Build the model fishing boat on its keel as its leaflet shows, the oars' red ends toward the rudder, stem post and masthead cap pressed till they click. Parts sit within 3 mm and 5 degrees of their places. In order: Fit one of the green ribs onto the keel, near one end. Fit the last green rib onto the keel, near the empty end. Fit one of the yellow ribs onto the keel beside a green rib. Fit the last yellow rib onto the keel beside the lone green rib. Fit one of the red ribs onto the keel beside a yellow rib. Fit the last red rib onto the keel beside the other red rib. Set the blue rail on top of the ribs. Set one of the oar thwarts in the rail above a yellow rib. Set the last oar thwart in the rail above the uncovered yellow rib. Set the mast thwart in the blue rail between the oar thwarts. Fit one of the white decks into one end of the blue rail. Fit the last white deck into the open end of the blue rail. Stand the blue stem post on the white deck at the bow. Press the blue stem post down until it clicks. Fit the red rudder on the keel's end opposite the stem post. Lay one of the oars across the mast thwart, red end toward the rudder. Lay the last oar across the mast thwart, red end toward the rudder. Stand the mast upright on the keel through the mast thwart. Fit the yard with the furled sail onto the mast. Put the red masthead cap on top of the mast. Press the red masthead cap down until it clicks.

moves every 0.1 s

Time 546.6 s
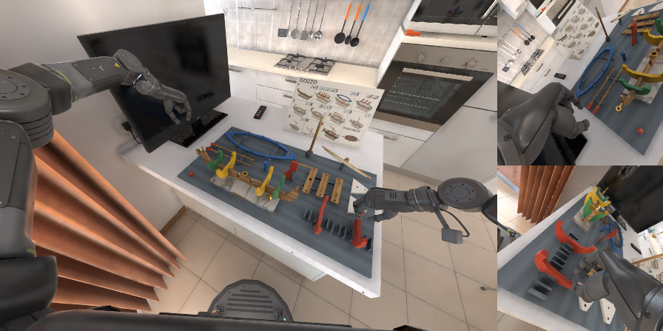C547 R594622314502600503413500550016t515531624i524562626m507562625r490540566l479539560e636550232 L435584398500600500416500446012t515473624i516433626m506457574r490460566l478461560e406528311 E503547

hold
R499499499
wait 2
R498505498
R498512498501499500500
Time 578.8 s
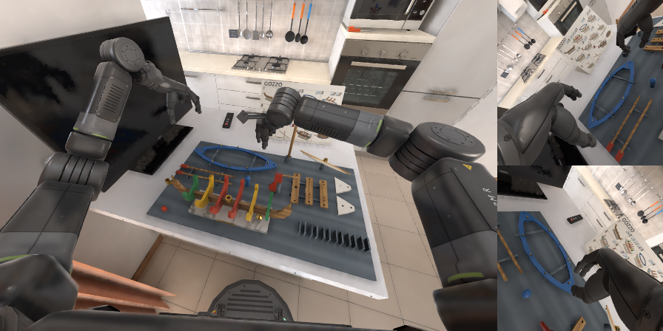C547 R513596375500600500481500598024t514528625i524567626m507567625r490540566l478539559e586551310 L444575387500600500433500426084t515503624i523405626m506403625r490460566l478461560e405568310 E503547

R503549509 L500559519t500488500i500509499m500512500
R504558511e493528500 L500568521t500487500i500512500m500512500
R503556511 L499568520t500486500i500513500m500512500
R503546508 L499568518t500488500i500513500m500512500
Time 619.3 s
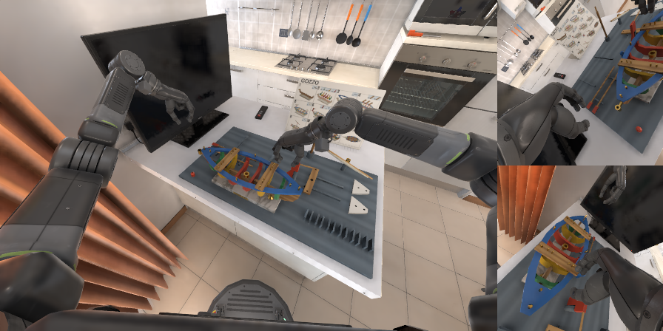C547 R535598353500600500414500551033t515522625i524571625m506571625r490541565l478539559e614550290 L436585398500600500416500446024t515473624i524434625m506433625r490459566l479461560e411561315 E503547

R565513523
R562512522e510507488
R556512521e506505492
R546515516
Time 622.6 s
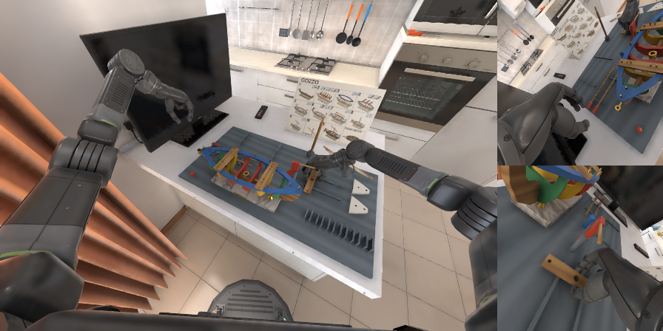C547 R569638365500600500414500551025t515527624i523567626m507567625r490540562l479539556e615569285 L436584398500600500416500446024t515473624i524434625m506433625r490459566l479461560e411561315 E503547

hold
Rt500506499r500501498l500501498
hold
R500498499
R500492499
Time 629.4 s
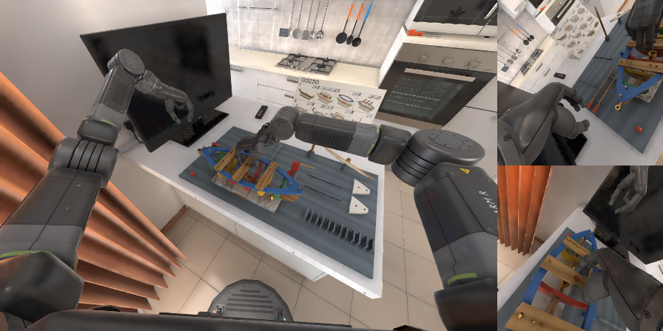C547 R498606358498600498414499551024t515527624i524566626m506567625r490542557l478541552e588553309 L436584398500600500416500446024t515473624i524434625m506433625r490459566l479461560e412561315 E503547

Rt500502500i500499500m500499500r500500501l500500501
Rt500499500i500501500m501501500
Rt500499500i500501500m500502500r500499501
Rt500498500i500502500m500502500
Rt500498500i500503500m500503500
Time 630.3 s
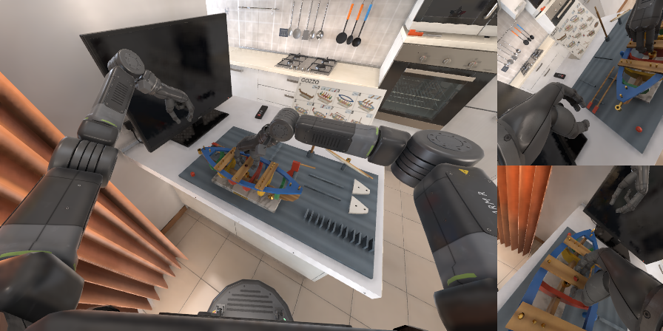C547 R498607358498600498414499551033t515523624i524571626m507571626r490541561l478540555e588553309 L436584398500600500416500446024t515473624i524434625m506433625r490459566l479461560e412561315 E503547

R501498499r500500503l500500503
R501492499r500500502
R501484499500501500500t500498500i500502500m500502500r500500502e499490501
R503474499500502500500t500492500i500507500m500508500r500500502l500500501e503483499
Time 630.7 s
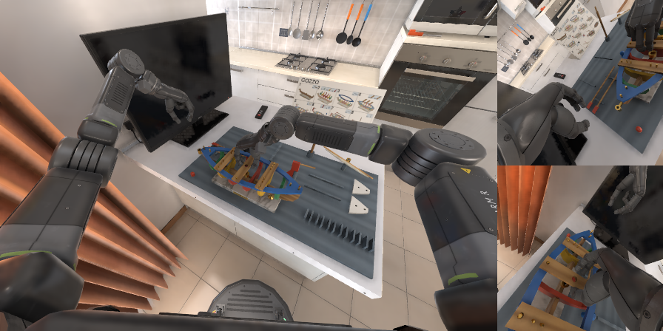C547 R498604358498600498414499552034t515523624i524572626m507571626r490541564l478540558e588552308 L436584398500600500416500446024t515473624i524434625m506433625r490459566l479461560e412561315 E503547

R507468498500504500500t500487500i500513500m499513500
R515475498500510500500t501484500i500515500m499516500l501499501
R524488498500517500500r500499501
R536500498500525500500
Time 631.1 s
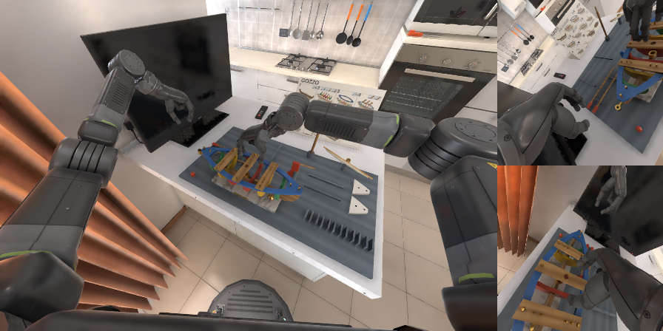C547 R504596358498600498422499563066t515507624i524588626m506588626r490541566l479539559e593546306 L436585398500600500416500446024t515473624i524434625m506433625r490459566l479461560e412561315 E503547

R543507497500531500500
R545510497500533499500
R545510498499533499500
R544510498499533500500e519502486
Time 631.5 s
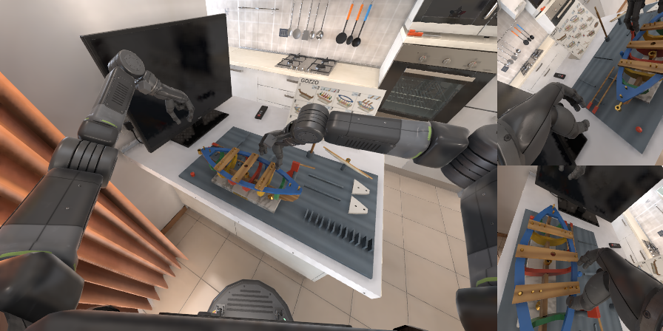C547 R521599357498600499457500590070t515505624i524589626m506590626r490540566l479539559e603545300 L436584398500600500416500446024t515473624i524434625m506433625r490459566l479461560e411561315 E503547

R545511498499534500500e517502487 L500499499
R545511497500534499500e515502488
R545510498500533499500e512504490
R545512497499533499500e509506492
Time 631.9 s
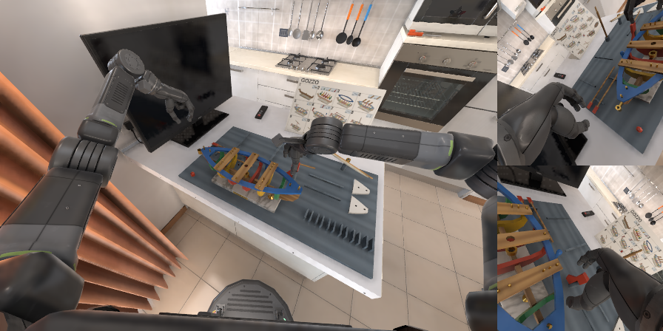C547 R539604356497600500503500600070t515505624i524589626m506590626r490540566l479539559e610546294 L436584398500600500416500446024t515473624i524434625m506433625r490459566l479461560e411561315 E503547

R544509498499533500500e507505494
R544511498499533499500e505505495
R545511498499533499500e505505495
R545511498500533499500e505506495
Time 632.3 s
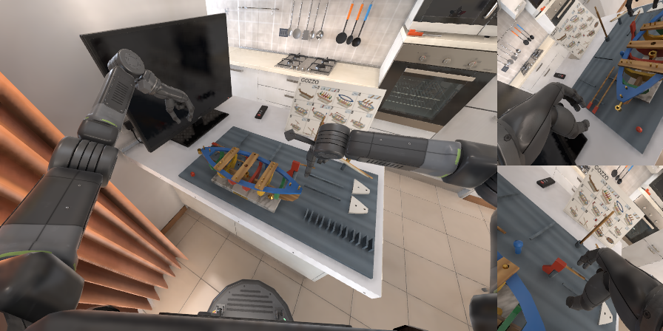C547 R557608356498600500547501588070t515505624i524589626m506590626r490540566l479539559e613548291 L436584398500600500416500446024t515473624i524434625m506433625r490459566l479461560e411560315 E503547

R545511497500534499500e504506496
R544511497499534499500e502505498
R544511497499533499500
R544510498500533499500
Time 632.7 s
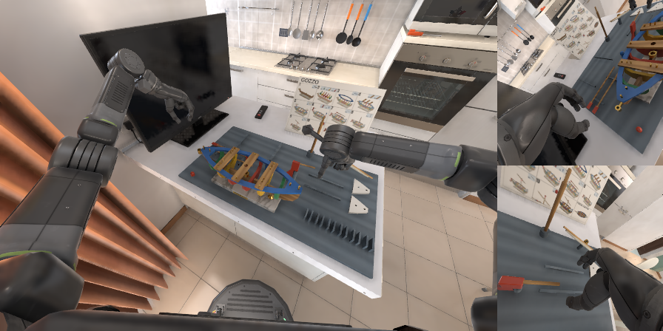C547 R576613355498600500582501557070t515505624i524589626m506590626r490540566l479539559e615550289 L436584398500600500416500446024t515473624i524434625m506433625r490459566l479461560e411560315 E503547

R545510498500533500500
R545510498499533500500
R544510498499533499500
R544510498500533499500e497504503
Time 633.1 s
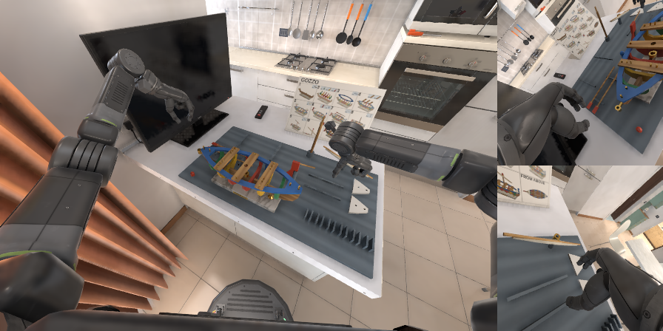C547 R594618355499600500599501513070t515505624i524589626m506590626r490540566l479539559e615554288 L436584398500600500416500446024t515473624i524434625m506433625r490459566l479461560e411560315 E503547

R543510498500533499500
R544510498500532499500
R541512497499531500500
R535515498500526500500
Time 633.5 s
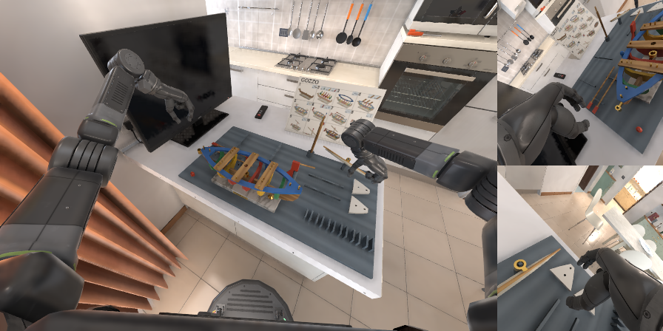C547 R612623354499600500595501467070t515505624i524589626m506590626r490540566l479539559e614557289 L436584398500600500416500446024t515473624i524434625m506433625r490459566l479461560e411560315 E503547

R526520498500520499500
R515525499500511499500
R506525499500505499500
R501516499
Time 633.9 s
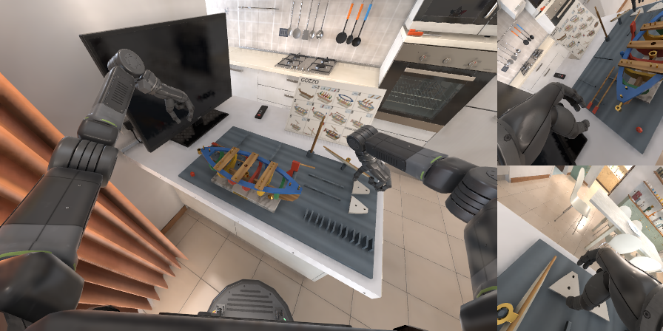C547 R619632354500600500586500450070t515505624i524589626m506590626r490540566l479539559e610562292 L435584398500600500416500446024t515473624i524434625m506433625r490459566l479461560e411560315 E503547

R500506499
hold
R499499499
hold
hold
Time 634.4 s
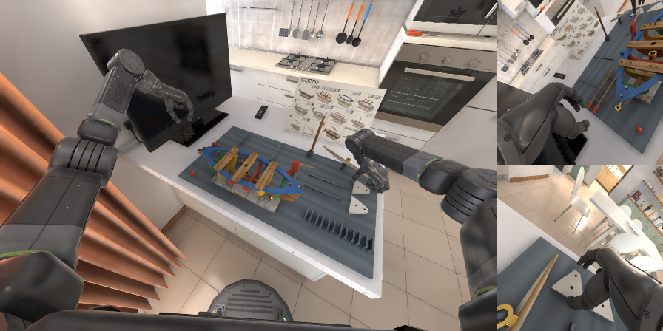C547 R619634354500600500586500449070t515505624i524589626m506590626r490540566l479539559e610563292 L435584398500600500416500446024t515473624i524434625m506433625r490459566l479461560e411560315 E503547

hold
hold
hold
R499498499
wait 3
R499504498
R498509497500500501500
R499512497
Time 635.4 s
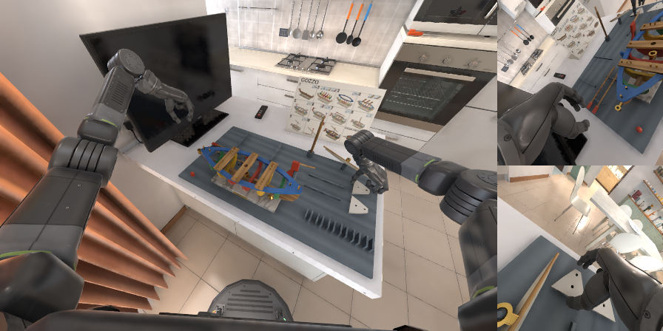C547 R619636353500600500586500450070t515505624i524589626m506590626r490540566l479539559e610564292 L436584398500600500416500446024t515473624i524434625m506433625r490459566l479461560e411560315 E503547

R499511498
R499507498
R500502499
Re498497502
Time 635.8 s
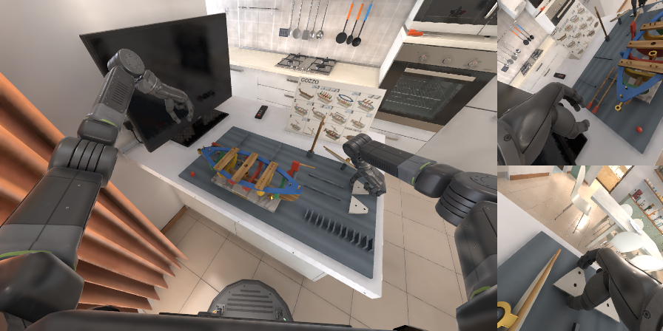C547 R619639353500600500586500449070t515505624i524589626m506590625r490540566l479539559e609566292 L436584398500600500416500446024t515473624i524434625m506433625r490459566l479461560e411560315 E503547

Rt500504500m500497500
Rt500506500i500497499m501495500
Rt500506500
Rt499505500i500496500m500495500
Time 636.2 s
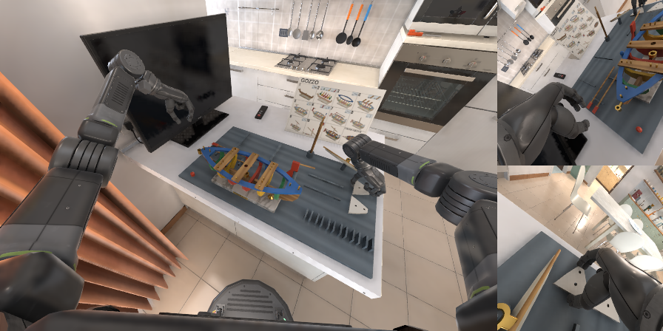C547 R619640353500600500586500449062t516509624i524586625m506587625r490540566l479539559e609565293 L436584398500600500416500446024t515473624i524434625m506433625r490459566l479461560e411561315 E503547

R499500499t499505500i500494500m500495500
Rt500499500i500499500m500495500
Rt500499500m500500501
Rt501505500i499498500m500499500r500500499
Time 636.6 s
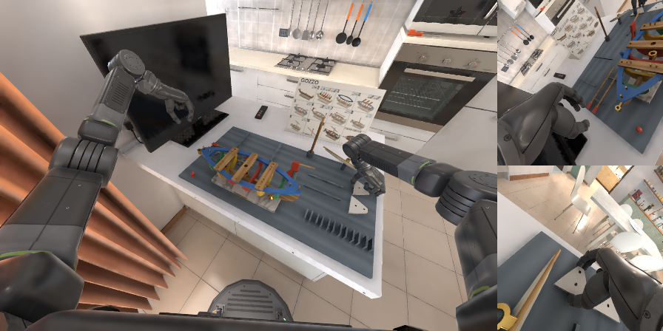C547 R619640353500600500586500449061t515509624i524585625m506585625r490540566l479539559e609565293 L436584398500600500416500446024t515473624i524434625m506433625r490459566l479461560e411561315 E503547

Rt501511500i499495500m500497500r500500497l500500497
hold
Rm500495500r500500497l501500497
Rt500508499i500494500r500500497l501501498
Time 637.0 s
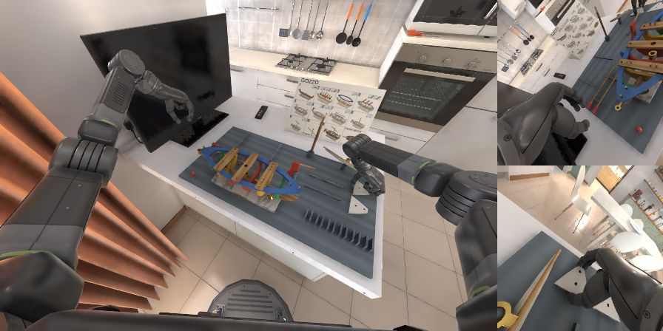C547 R619640353500600500586500449058t515512625i524585625m506585625r490540562l479539556e609565293 L436584398500600500416500446024t515473624i524434625m506433625r490459566l479461560e411561315 E503547

Rl501501498
Rr500500497l500500498
Rl500500498
Ri499495500r500501497l500500498
R499496499
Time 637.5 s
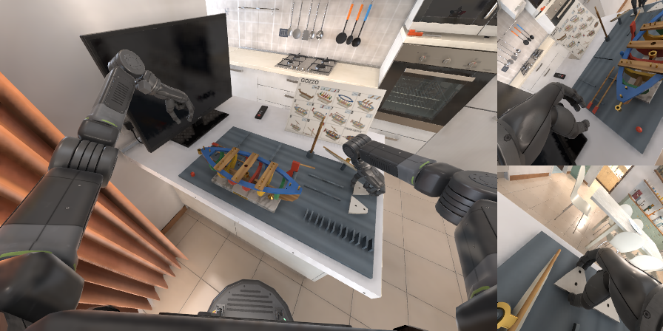C547 R619640353500600500586500449058t515512624i524584625m506585625r490540559l479540553e609565293 L436584398500600500416500446024t515473624i524434625m506433625r490459566l479461560e411561315 E503547

R499489499r500501498l500501498
R494474500501496500500
R484457501501491500500
R471445503500484500500r500501499l500501499
